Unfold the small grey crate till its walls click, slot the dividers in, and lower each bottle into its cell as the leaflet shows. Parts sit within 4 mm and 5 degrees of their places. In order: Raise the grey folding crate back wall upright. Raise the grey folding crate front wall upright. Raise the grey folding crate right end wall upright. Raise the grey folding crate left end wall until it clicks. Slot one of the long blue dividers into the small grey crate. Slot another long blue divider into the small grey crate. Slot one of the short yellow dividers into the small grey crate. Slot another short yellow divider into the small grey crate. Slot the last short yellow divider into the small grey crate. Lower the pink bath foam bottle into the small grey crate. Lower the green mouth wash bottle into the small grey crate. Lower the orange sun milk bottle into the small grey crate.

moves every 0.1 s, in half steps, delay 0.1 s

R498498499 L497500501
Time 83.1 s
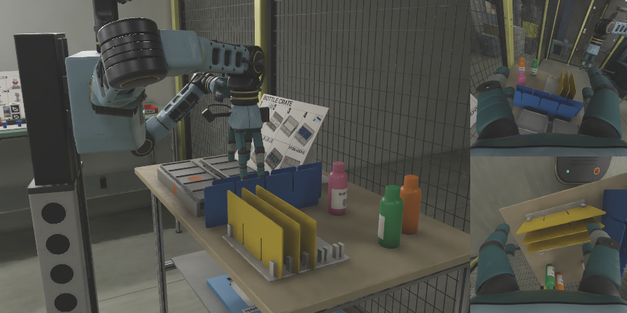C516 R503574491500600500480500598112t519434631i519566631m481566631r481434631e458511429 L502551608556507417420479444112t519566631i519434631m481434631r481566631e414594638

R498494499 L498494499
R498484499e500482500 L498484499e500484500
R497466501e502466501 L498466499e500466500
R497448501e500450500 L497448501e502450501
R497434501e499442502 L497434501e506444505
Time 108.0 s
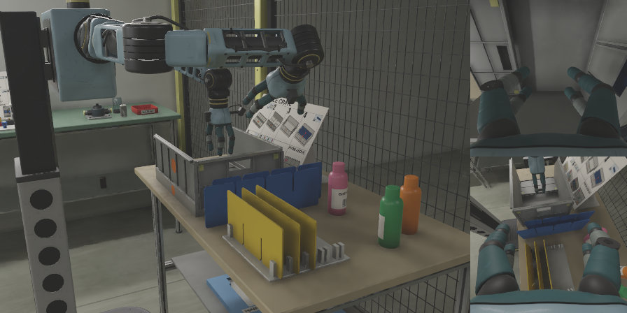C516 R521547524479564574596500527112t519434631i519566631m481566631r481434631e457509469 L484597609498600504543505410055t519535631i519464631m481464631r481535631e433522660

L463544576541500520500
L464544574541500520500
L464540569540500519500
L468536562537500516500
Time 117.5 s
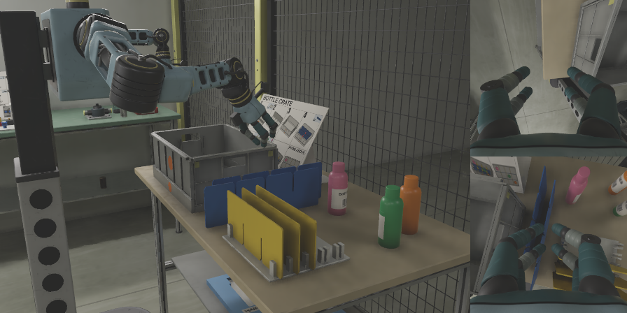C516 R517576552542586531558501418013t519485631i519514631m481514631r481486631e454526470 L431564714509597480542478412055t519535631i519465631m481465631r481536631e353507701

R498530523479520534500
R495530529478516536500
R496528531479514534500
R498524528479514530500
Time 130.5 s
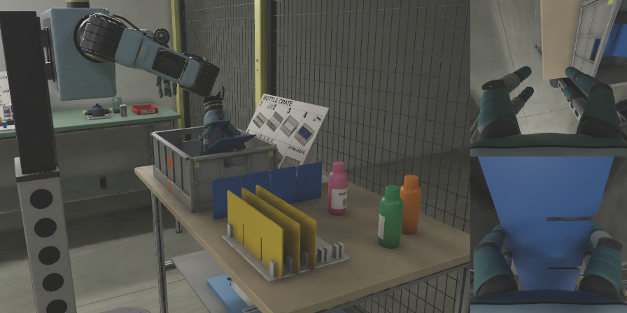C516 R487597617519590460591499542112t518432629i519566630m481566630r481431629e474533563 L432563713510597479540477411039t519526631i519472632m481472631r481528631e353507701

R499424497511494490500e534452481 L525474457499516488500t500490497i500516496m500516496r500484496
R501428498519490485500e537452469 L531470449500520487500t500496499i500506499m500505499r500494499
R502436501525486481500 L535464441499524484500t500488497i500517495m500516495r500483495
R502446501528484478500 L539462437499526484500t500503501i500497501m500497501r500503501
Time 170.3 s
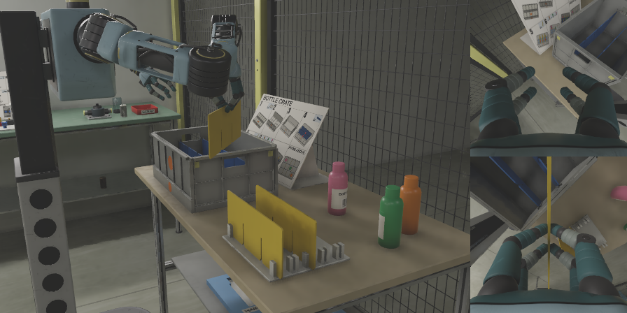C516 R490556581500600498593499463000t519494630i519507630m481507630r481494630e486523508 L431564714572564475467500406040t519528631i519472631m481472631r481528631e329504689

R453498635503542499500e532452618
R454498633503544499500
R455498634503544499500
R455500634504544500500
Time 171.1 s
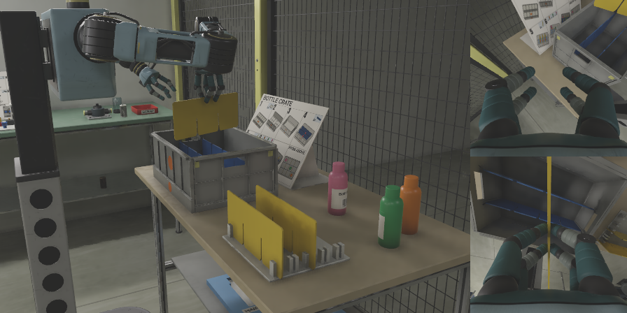C516 R476556626500600498564499424000t519494630i519507630m481507630r481494630e485516552 L431564714572564475467500406040t519528631i519472631m481472631r481528631e329504689

R456500623504540500500e441482618
R461500608504534500500e440482597
R469498587504528500500
R478498558504520500500
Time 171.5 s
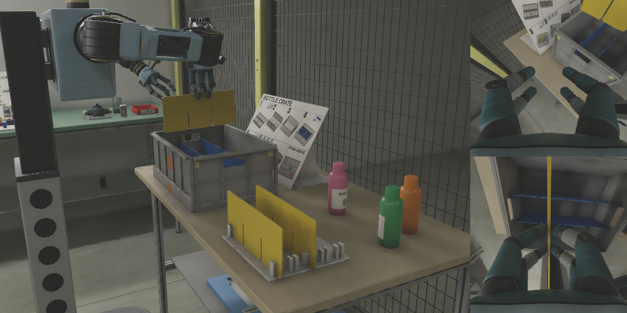C516 R469556645500600498547498412000t519494630i519507630m481507630r481494630e475513570 L431564714572564475467500406040t519528631i519472631m481472631r481528631e329504689

R487500531
hold
hold
hold
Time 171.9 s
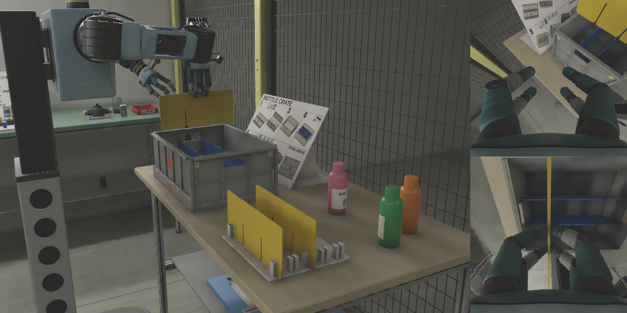C516 R468556650500600499543500410000t519494630i519507630m481507630r481494630e472512574 L431564714572564475467500406040t519528631i519472631m481472631r481528631e329504689

hold
R501504498498500504500
R505510498497498507500
R507514499493498510500
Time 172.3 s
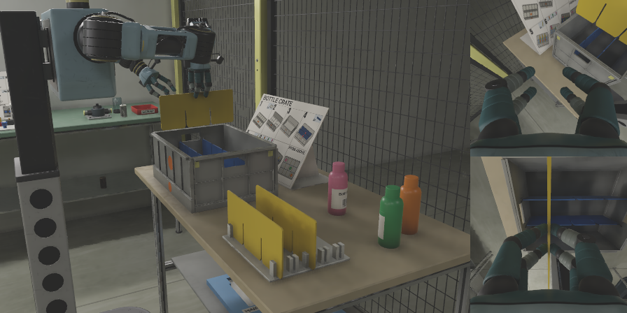C516 R468557650498600499543500410000t519494630i519507630m481507630r481494630e472513574 L431564714572564475467500406040t519528631i519472631m481472631r481528631e329504689

R507516499493498510500
R505526498
R502534496
R505532498
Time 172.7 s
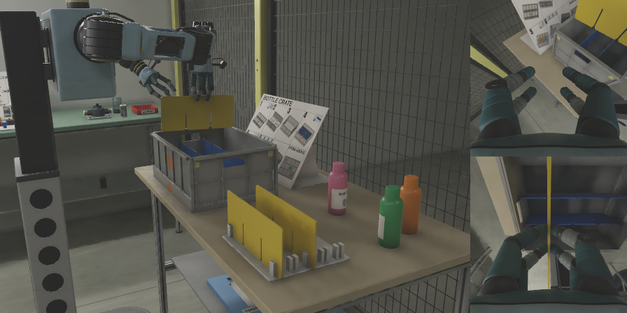C516 R469561650494600495544499410000t519494630i519507630m481507630r481494630e470514576 L431564714572564475467500406040t519528631i519472631m481472631r481528631e329504689

R509524500
R504520500503500495500
R497526496504500491500
R488536492507500490500
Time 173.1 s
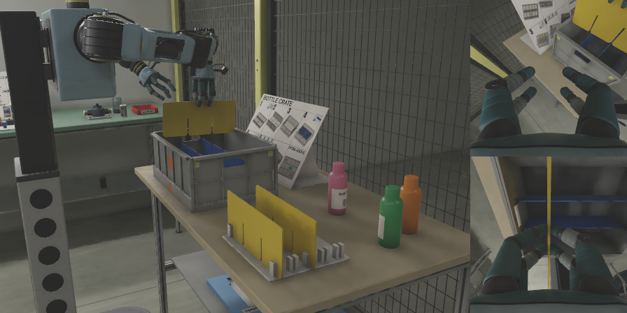C516 R470566650496600496544498410000t519494630i519507630m481507630r481494630e470516576 L431564714572564475467500406040t519528631i519472631m481472631r481528631e329504689

R486548491506500492500
R491558491
R495564496
R497576496e490528502
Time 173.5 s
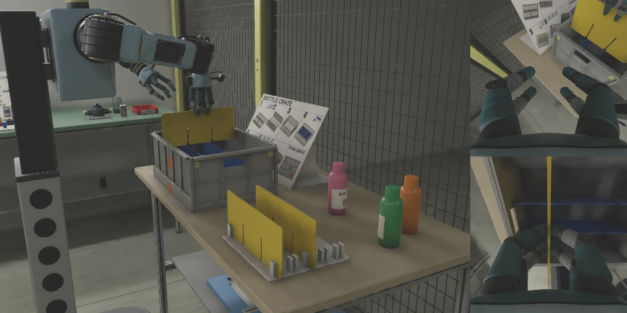C516 R469575650499600498544499410000t519494630i519507630m481507630r481494630e471521573 L431564714572564475467500406040t519528631i519472631m481472631r481528631e329504689

R497586496
R498596495
R497598496
R499594497
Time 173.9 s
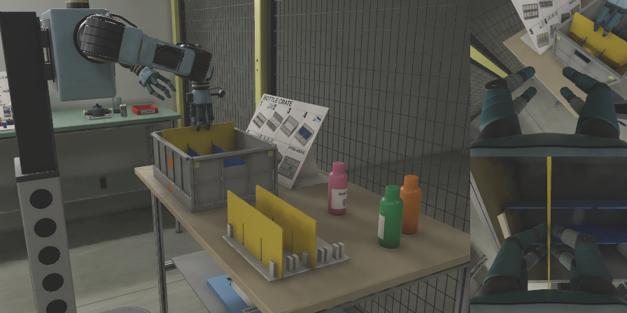C516 R469590650499600498544499410000t519494630i519507630m481507630r481494630e468527574 L431564714572564475467500406040t519528631i519472631m481472631r481528631e329505689

R499584497
R499566497
R497548496
R497526496
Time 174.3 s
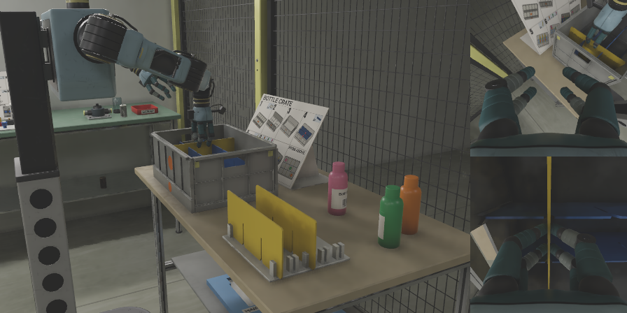C516 R469603650499600498544499410000t519494630i519507630m481507630r481494630e464532575 L431564714572564475467500406040t519528631i519472631m481472631r481528631e329505689

hold
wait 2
Rt500514493i500476485m500476485r500524485
Rt500505498i500491496m500491496r500509496
Rt500499500i500501500m500501500r500499500
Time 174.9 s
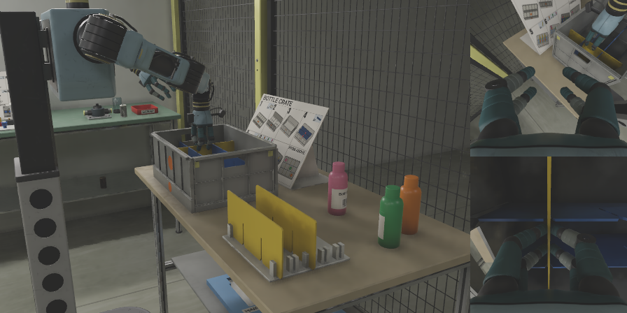C516 R469604650499600499544499410000t519493630i519508630m481508631r481493630e464533575 L431564714572564475467500406040t519528631i519472631m481472631r481528631e329505689

Rt500497500i500503500m500503500r500497500
Rt500495500i500505500m500505500r500495500
Rt500485500i500515500m500515500r500485500
Ri500513500
Rt500491500i500509500m500509500r500490500
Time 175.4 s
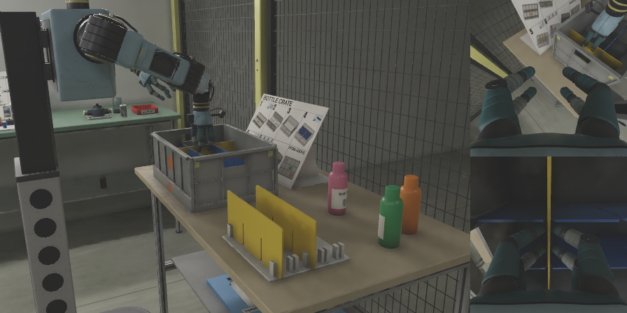C516 R469605650499600499544499410019t519483630i519517631m481517631r481483631e464533575 L431564714572564475467500406040t519528631i519472631m481472631r481528631e329505689

Rt500497501r500496500
hold
R499496497
R499476497
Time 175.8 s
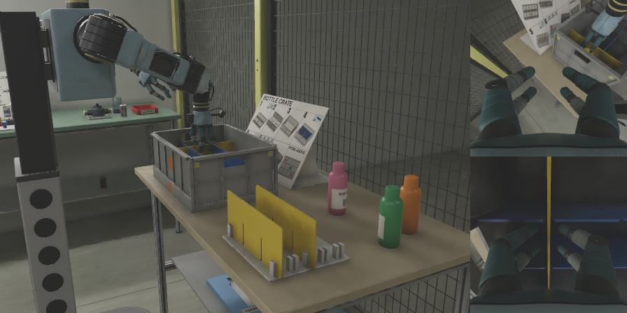C516 R469605650499600499544499410030t519477631i519523631m481523631r481477631e464533575 L431564714572564475467500406040t519528631i519472631m481472631r481528631e329505689

R500450496
R502418492e529464490
R503398484500496500500e539456479
R514392458503488499500e560456454
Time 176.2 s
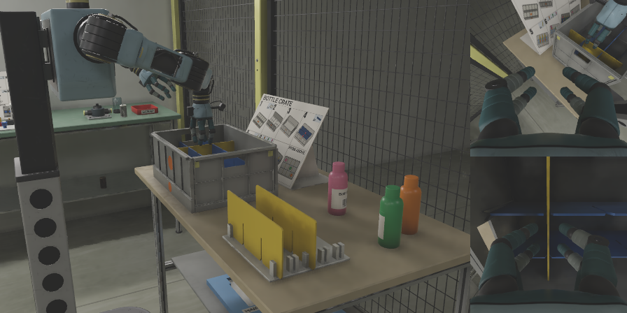C516 R469594649500600499544499410030t519477631i519523631m481523631r481477631e468529573 L431564714572564475467500406040t519528631i519472631m481472631r481528631e329504689

R526402428507478499500
R539430397511470496500
R547460376512464497500
R549484366512460497500
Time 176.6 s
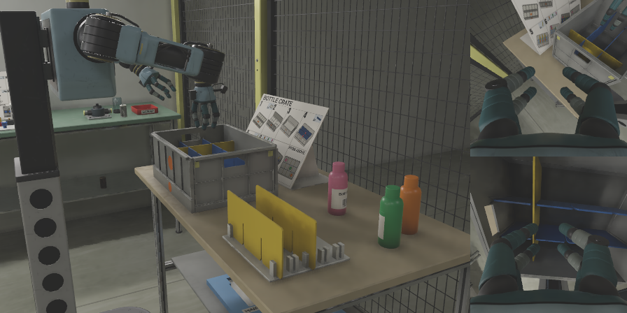C516 R475580635502600505557503418030t519477631i519523631m481523631r481477631e482525556 L431564714572564475467500406040t519528631i519472631m481472631r481528631e329504689

R551496362512460497500e546498345
R551498362513460495500e531492344
R551500362513460495500
R552500361512458497500
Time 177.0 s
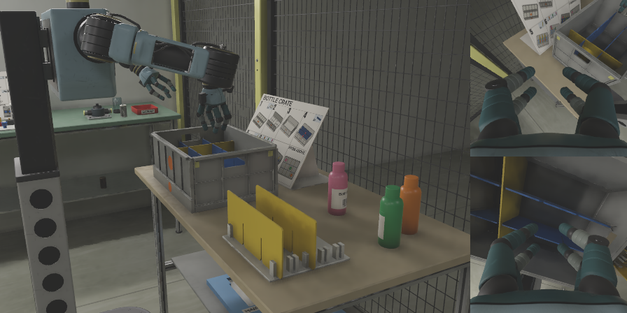C516 R483580613503599514574508434030t519477631i519523631m481523631r481477631e488525529 L431564714572564475467500406040t519528631i519472631m481472631r481528631e329504689

R552502361512458497500
R552502361512458497500
R554502361513458495500
R554500361513458495500
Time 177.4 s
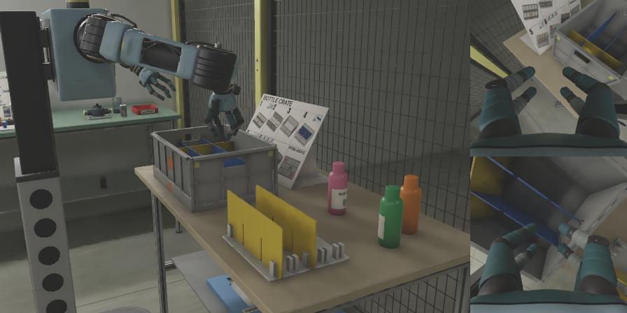C516 R492580591500597523588510454030t519477631i519523631m481523631r481477631e484523502 L431564714572564475467500406040t519528631i519472631m481472631r481528631e329505689

R554500361513460495500
R553500363513460495500
R553500363513460495500
R553500363514458494500
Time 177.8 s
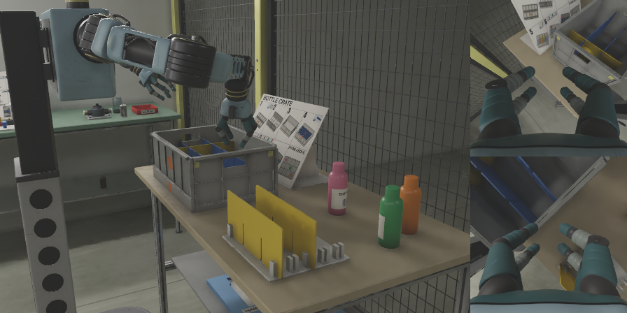C516 R501580569497595531597511477030t519477631i519523631m481523631r481477631e472517482 L431564714572564475467500406040t519528631i519472631m481472631r481528631e329505689

R553502363516458494500
R552500365516458494500
R554500366513460495500
R554500366513460495500
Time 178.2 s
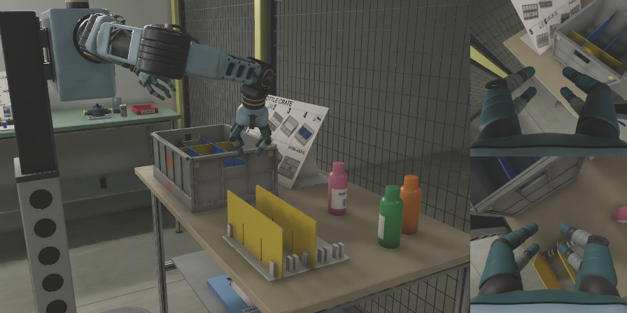C516 R510580546492592538600509501030t519477631i519523631m481523631r481477631e462512472 L431564714572564475467500406040t519528631i519472631m481472631r481528631e329505689

R554500366514458494500
R552500365514458494500
R551500367514458494500
R548504372513460495500
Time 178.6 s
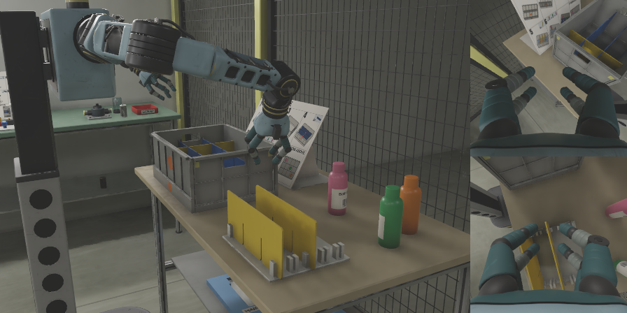C516 R518580527486589543597505522030t519477631i519523631m481523631r481477631e459510470 L431564714572564475467500406040t519528631i519472631m481472631r481528631e329505689

R545512384512464494500
R532528415508474497500
R519542447504484497500
R507536477501492498500
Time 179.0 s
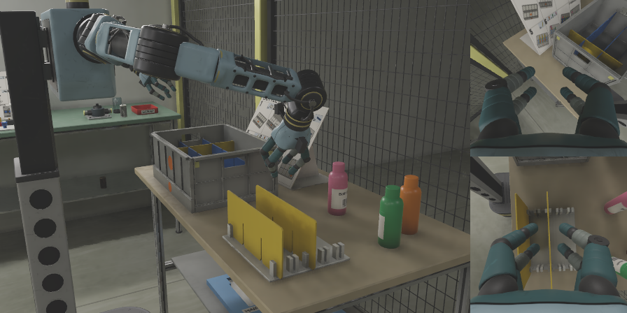C516 R525583508479586546591500541030t519477631i519523631m481523631r481477631e464514474 L431564713572564475467500406040t519528631i519472631m481472631r481528631e329505689

Re510502507
hold
hold
hold
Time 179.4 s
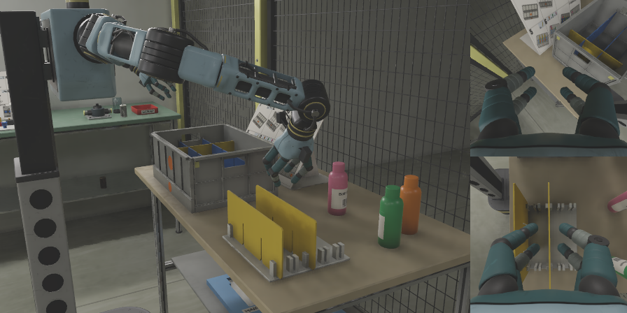C516 R525586507479586546591500542030t519477631i519523631m481523631r481477631e465514475 L431564713572564475467500406040t519528631i519472631m481472631r481528631e329505689

hold
hold
R496520503
R496540505500498500500
R495558506
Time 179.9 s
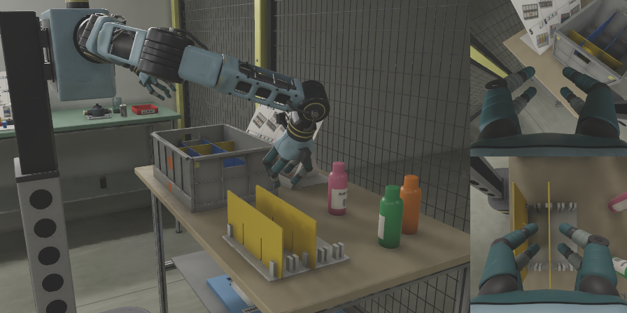C516 R525589508479587545591500542030t519477631i519523631m481523631r481477631e465515475 L431564713572564475467500406040t519528631i519472631m481472631r481528631e329505689

R497562507
R497564507
R496564505
R496560505
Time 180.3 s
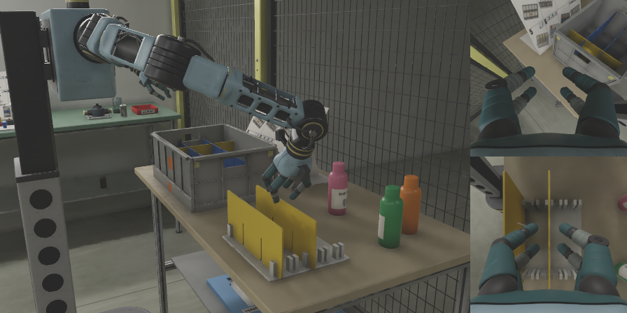C516 R525599509478586545590500543030t519477631i519523631m481523631r481477631e468519478 L431564713572564475467500406040t519528631i519472631m481472631r481528631e329505689

R495552502
R496536503
R497518501
hold
